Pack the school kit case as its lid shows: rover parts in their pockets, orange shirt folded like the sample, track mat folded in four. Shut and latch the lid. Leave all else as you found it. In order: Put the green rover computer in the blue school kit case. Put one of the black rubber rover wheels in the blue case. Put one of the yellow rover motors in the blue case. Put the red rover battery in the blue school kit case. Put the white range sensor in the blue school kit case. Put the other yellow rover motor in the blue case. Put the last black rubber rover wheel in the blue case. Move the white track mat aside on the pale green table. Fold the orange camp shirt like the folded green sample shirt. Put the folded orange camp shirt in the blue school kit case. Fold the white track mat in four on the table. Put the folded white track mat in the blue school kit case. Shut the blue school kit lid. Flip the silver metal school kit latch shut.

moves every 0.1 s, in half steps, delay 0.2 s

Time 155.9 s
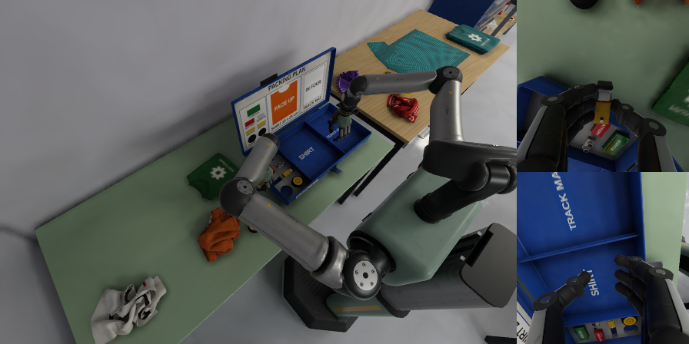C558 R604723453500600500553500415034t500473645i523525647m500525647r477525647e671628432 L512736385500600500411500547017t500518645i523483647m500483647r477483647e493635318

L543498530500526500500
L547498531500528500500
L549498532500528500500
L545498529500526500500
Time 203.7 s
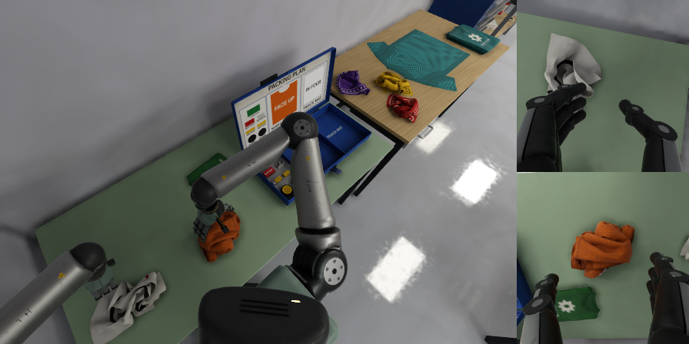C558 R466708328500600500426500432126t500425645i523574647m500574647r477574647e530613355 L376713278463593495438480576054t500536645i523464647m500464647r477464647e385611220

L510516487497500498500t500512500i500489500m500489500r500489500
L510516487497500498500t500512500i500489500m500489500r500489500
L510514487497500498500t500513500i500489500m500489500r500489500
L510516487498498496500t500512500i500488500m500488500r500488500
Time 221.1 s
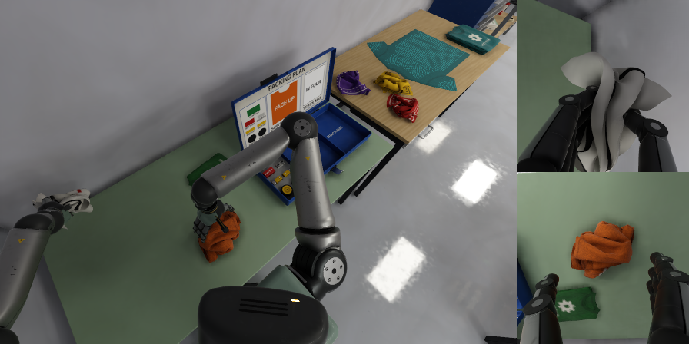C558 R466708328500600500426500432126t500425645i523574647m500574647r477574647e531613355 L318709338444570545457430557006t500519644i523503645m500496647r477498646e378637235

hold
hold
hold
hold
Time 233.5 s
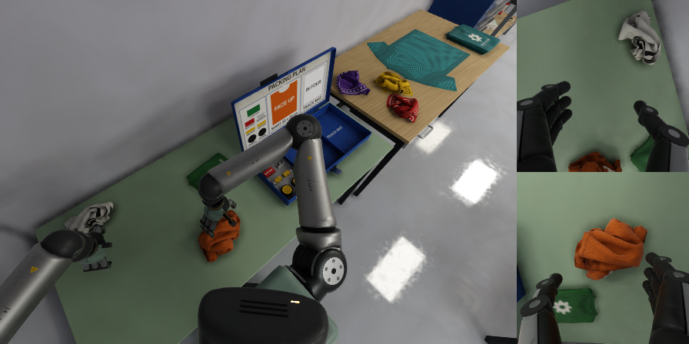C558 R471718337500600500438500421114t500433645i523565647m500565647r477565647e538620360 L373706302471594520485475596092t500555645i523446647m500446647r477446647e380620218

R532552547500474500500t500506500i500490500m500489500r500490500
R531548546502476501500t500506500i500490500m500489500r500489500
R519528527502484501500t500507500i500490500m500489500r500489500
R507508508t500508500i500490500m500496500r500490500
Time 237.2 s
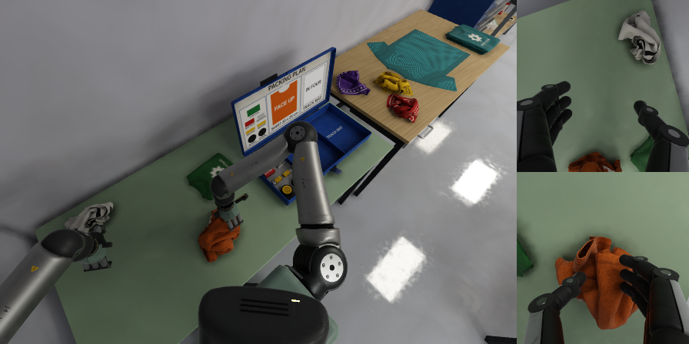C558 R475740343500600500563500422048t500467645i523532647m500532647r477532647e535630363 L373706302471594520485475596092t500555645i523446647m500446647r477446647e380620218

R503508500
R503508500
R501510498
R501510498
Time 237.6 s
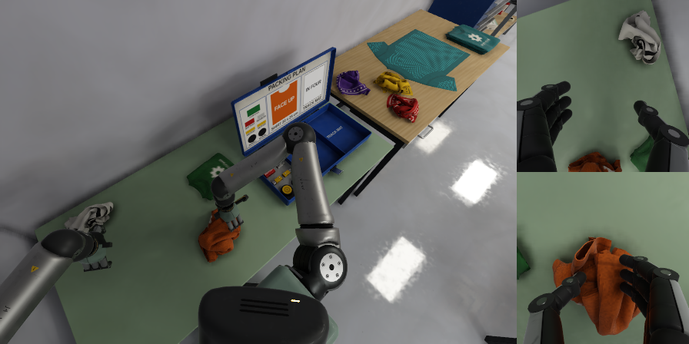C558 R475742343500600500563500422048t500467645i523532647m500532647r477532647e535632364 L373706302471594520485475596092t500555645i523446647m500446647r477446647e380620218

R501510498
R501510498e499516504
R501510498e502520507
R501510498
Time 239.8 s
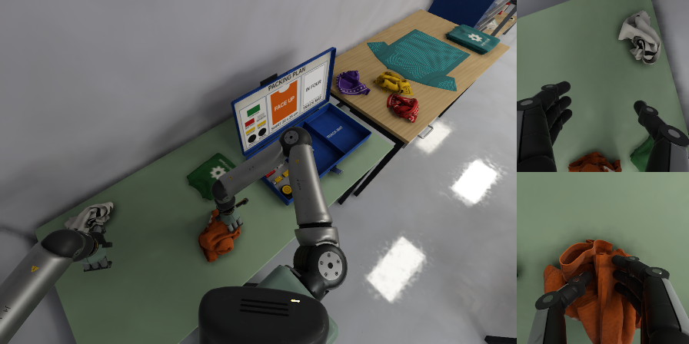C558 R475749343500600500563500422025t500477645i523520647m500520647r477522647e533638365 L373706302471594520485475596092t500555645i523446647m500446647r477446647e380620218

Rt500506500i500494500m500494500r500494500
Rt500506500i500494500m500494500r500494500
Rt500506500i500494500m500494500r500494500
Rt500506499i500494499m500493499r500494499
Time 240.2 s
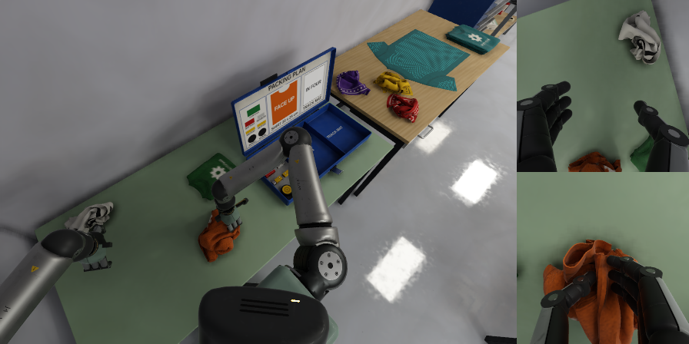C558 R475749343500600500563500422012t500484645i523513647m500514647r477517647e533638365 L373706302471594520485475596092t500555645i523446647m500446647r477446647e380620218

Rt500506499i500494499m500493499r500493499
Rt500506500i500494500m500494500r500494500
Ri500495500m500494500r500494500
Rt500506499i500495500m500492499r500494499
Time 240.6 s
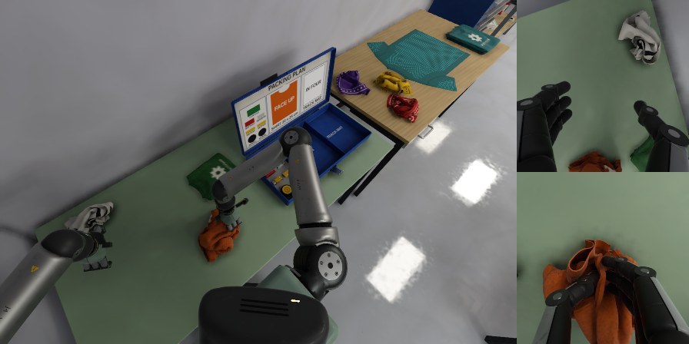C558 R475749343500600500563500422003t500488646i523506647m500509648r477511647e533638365 L373706302471594520485475596092t500555645i523446647m500446647r477446647e380620218

Rt500502499i500496500m500491498r500492499
Rm500496498r500493499
Rr500493499
Rt500510496i500497499m500492497r500496498
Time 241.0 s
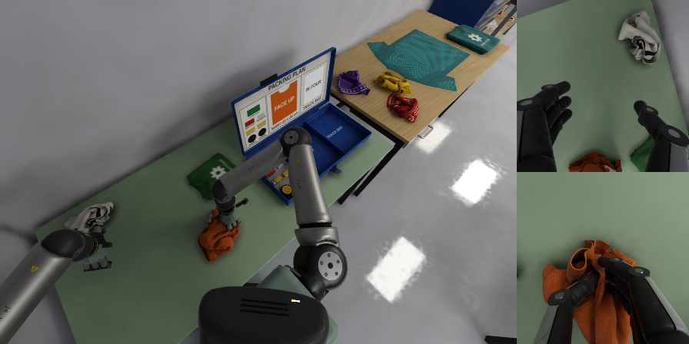C558 R475749343500600500563500422003t500487647i523501647m500507649r477506648e533638365 L373706302471594520485475596092t500555645i523446647m500446647r477446647e380620218

Rt500518492i500493496m500487495r500493496
Rt500524488i500490495m500483493r500490494
Rt500524487i500491495m500482492r500490494
Ri500495497
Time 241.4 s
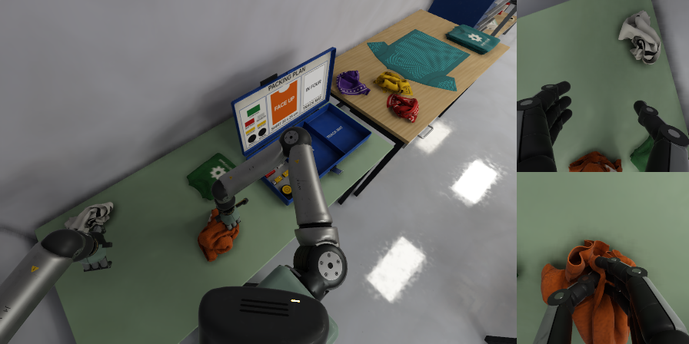C558 R475749343500600500563500422001t500490646i523495644m500508649r477503646e533638365 L373706302471594520485475596092t500555645i523446647m500446647r477446647e380620218

hold
Rr500493497
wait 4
R503494500 L501492498
R503484500e502490501 L501482498e500484503
R501470498e500476503 L501470498e499470504
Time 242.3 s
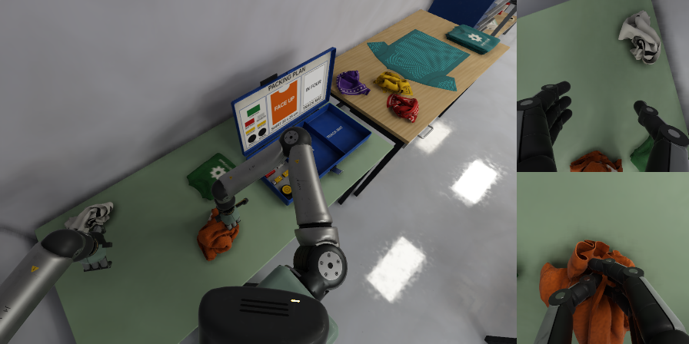C558 R475749343500600500563500422000t500491645i523490641m500510649r477501645e533637365 L373705302471594520485475596092t500555645i523446647m500446647r477446647e380620217

R501460498e499462502 L503460500e499462504
R501452498e500456500 L504452498e500460503
R501448498e501456498 L502448497e502458501
R501454498e500460500 L501454498e500460503
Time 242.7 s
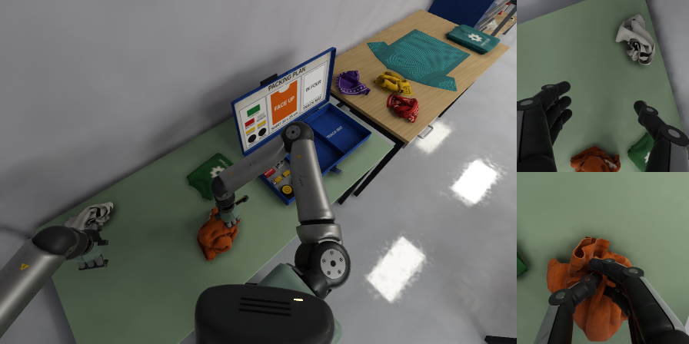C558 R475740343500600500563500422000t500492645i523490641m500510649r477501645e534630365 L373697302471594520485475596092t500555645i523446647m500446647r477446647e380612217

R501458498e500460500 L501458498e499462504
R501460498e498462499 L501460498e499462504
R501460498e497462500 L501462498e499462504
R501456498e498458499 L501456498e499460504
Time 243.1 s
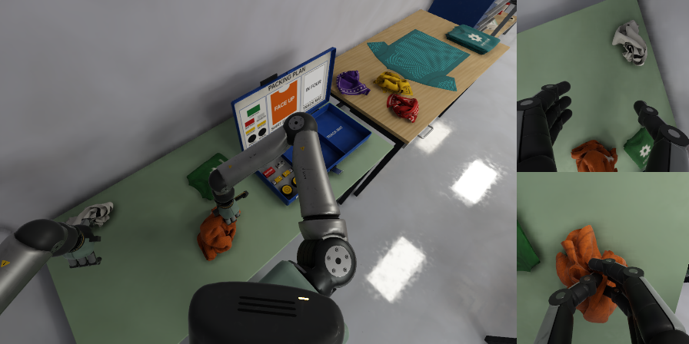C558 R475731343500600500563500422000t500492645i523490641m500510649r477500645e534621365 L373687302471594520485475596092t500555645i523446647m500446647r477446647e380603217

R501460498e497460500 L501460498e499462504
R501456498e500460500 L501456498e500460503
R501460498e500464500 L502460497e500462503
R501462498e499464502 L504462498e499464504
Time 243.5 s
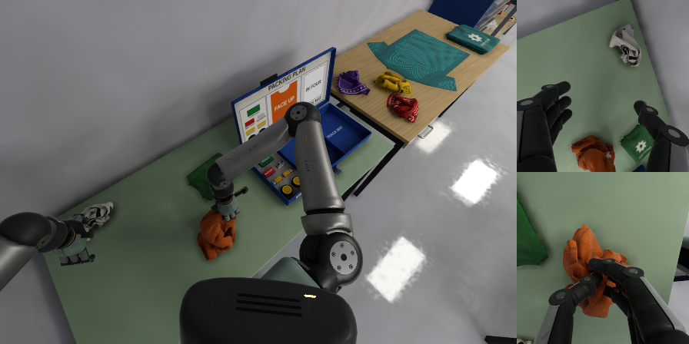C558 R475722343500600500563500422000t500492645i523490641m500510649r477500645e534612365 L372678302471594520485475596092t500555645i523446647m500446647r477446647e380594217

R501462498e497462500 L503462500e499464504
R501460498e497462500 L501460498e499464504
R501460498e500462500 L501460498e500464503
R501462498e500466500 L501462498e500466503
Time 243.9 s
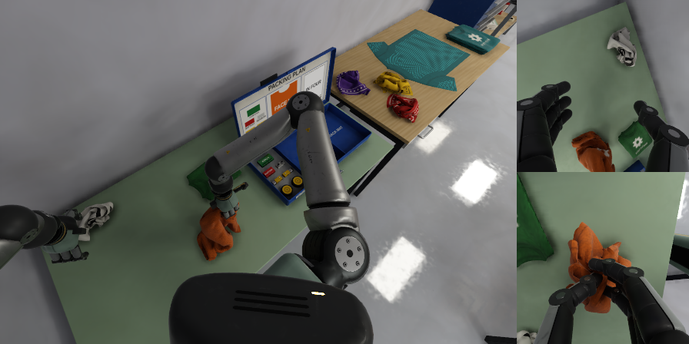C558 R475713343500600500563500422000t500492645i523490641m500510649r477500645e534603365 L373670302471594520485475596092t500555645i523446647m500446647r477446647e380585217

R502468497e497470500 L502468497e499470504
R502478497e494474501 L502478497e496472505
hold
hold
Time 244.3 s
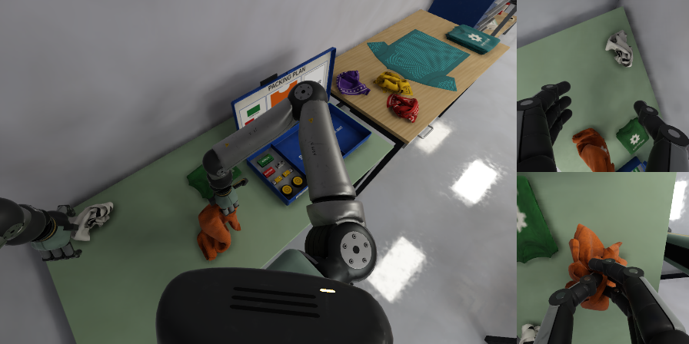C558 R475707343500600500563500422000t500492645i523490641m500510649r477500645e534597365 L373664302471594520485475596092t500555645i523446647m500446647r477446647e380579217

Rr500494497
hold
R501496498
hold
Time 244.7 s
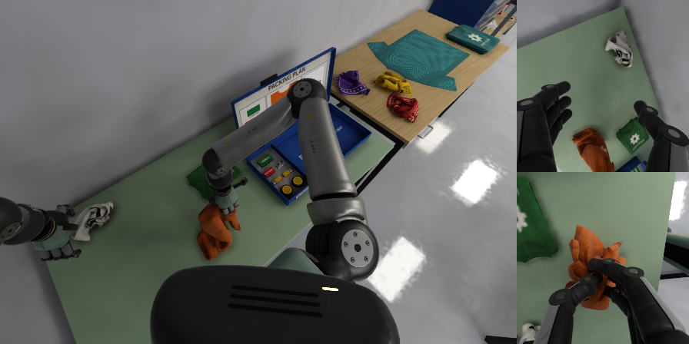C558 R475707343500600500563500422000t500492645i523490641m500510649r477500645e533596365 L373664302471594520485475596092t500555645i523446647m500446647r477446647e380577217

hold
hold
hold
hold
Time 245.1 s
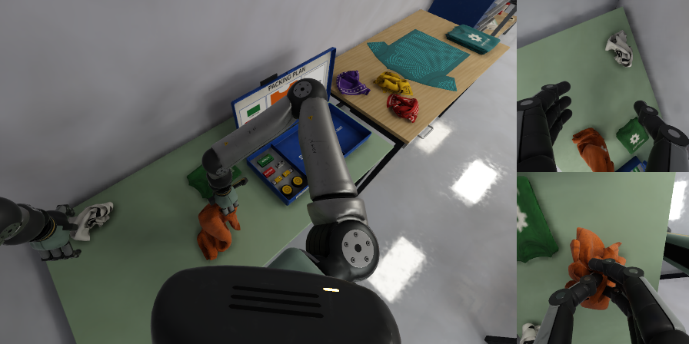C558 R475707343500600500563500422000t500492645i523490641m500510649r477500645e533596365 L373663302471594520485475596092t500555645i523446647m500446647r477446647e380577217

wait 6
R500498497 B499499500
R497498498 B499498500
R495498496 B498497500
R491498496 B497495500
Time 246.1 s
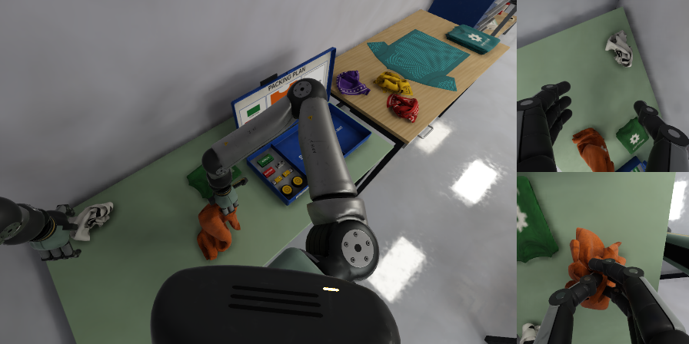C558 R475707343500600500563500422000t500492645i523490641m500510649r477500645e533596365 L373664302471594520485475596092t500555645i523446647m500446647r477446647e380577217

R488498496 B496494500
R486498495 B496493499
R484498495 B496492499
R481498496 B495491500
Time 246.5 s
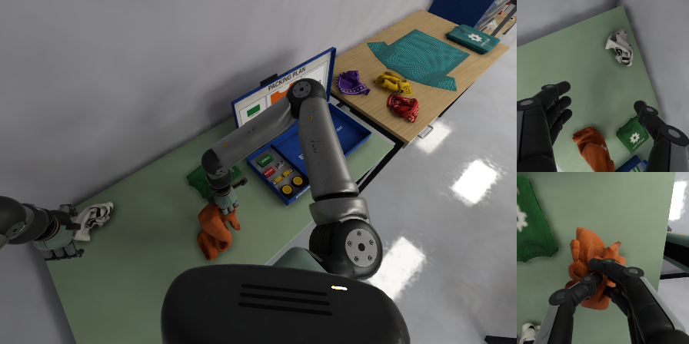C558 R475707343501600500563499422000t500492645i523490641m500510649r477500645e533596365 L375663303471594520485475596092t500555645i523446647m500446647r477446647e383577218

R479498494 B494490500
R478498493 B493489499
R478498493500498503500 B493489499
R475498493 B493488500
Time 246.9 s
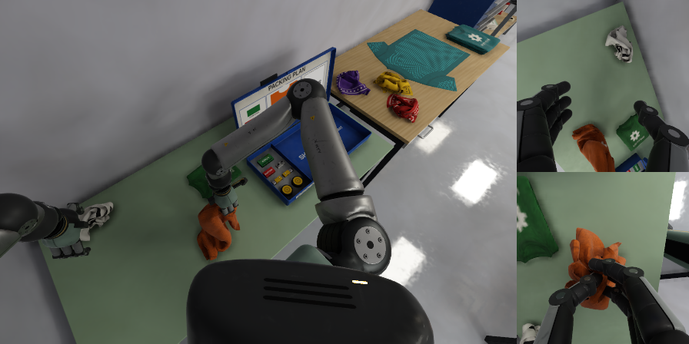C558 R475707343501600500562499422000t500492645i523490641m500510649r477500645e534596365 L380664304471594520486475596092t500555645i523446647m500446647r477446647e388577219

R473498492 B493487500
R470498493 B492486499
R470498493 B492486499
R470498493 B492486500
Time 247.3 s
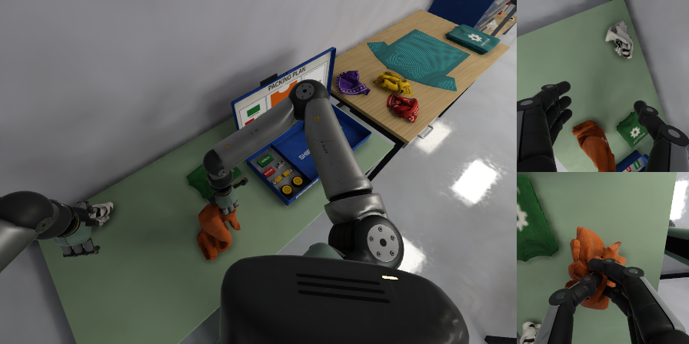C558 R475707343500600500563500422000t500492645i523490641m500510649r477500645e535597365 L386663305471594520486475596092t500555645i523446647m500446647r477446647e393577220

R470498493 B492486500
R469498491e464498485 B491486499
R469498491 B491486499
R469498491 B492486499
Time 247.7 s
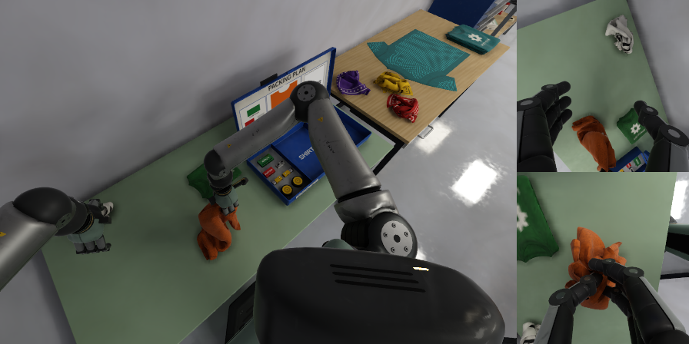C558 R475707343500600500563500422000t500492645i523490641m500510649r477500645e535597364 L394663307471594520486475596092t500555645i523446647m500446647r477446647e401577222

R470498493 B492486499
R472498494 B492487499
R473498492 B492487500
R473498492 B493487500
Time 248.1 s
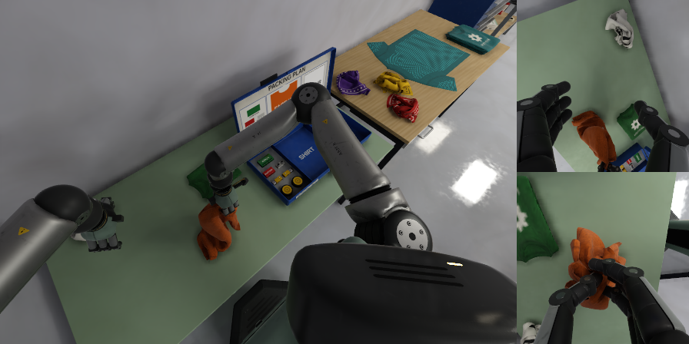C558 R475707343500600500563500422000t500492645i523490641m500510649r477500645e536597363 L400663308471594520486475596092t500555645i523446647m500446647r477446647e407577224

R478498493 B493489500
R478498493 B494489499
R478498493 L501498498 B494490499
R481498496 B495491500
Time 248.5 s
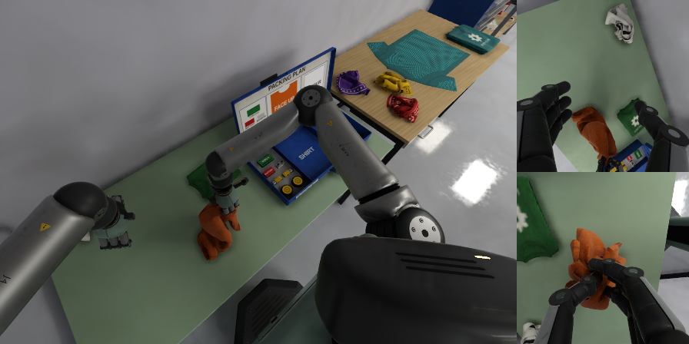C558 R476707343500600500562500422000t500492645i523490641m500510649r477500645e538598362 L407663310471594520486475596092t500555645i523446647m500446647r477446647e414577225

R485498496 B495492500
R486498495 B496493500
R488498496 B496494500
R491498496 B497495500
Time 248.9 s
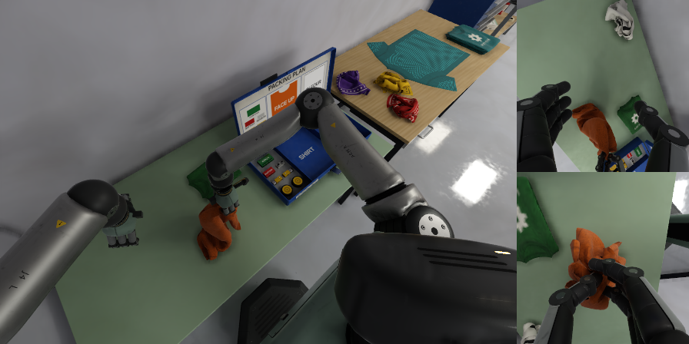C558 R476707343500600500562500422000t500492645i523490641m500510649r477500645e539599361 L412663311471594520486475596092t500555645i523446647m500446647r477446647e418577226

R495498496 B498497499
R498498499 B499498499
R498500499
hold
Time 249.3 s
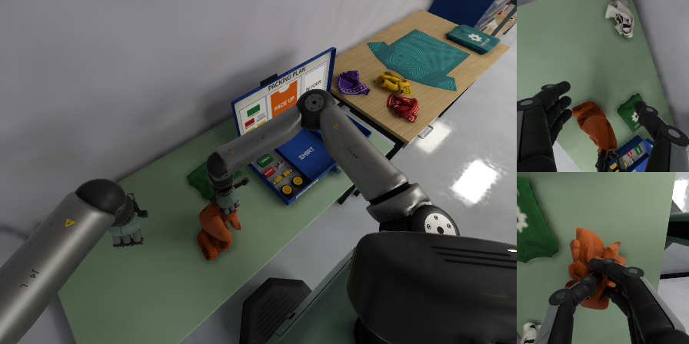C558 R476707343500600500562500422000t500492645i523490641m500510649r477500645e539599360 L414663312471594521486475596092t500555645i523446647m500446647r477446647e420577227

hold
hold
hold
hold
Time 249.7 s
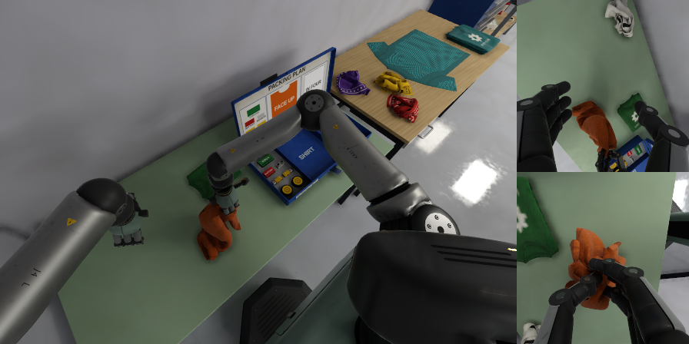C558 R476707343500600500562500422000t500492645i523490641m500510649r477500645e539599360 L414664312472594520486475596092t500555645i523446647m500446647r477446647e420577227

hold
hold
R501472498501500506500 L501506488503494490500t500503500i500497500m500497500r500497500
R502444497502500511500 L499512479507488478500t500506500i500494500m500494500r500494500
R501434496500500513500 L498514473508486473500t500509500i500491500m500491500r500491500
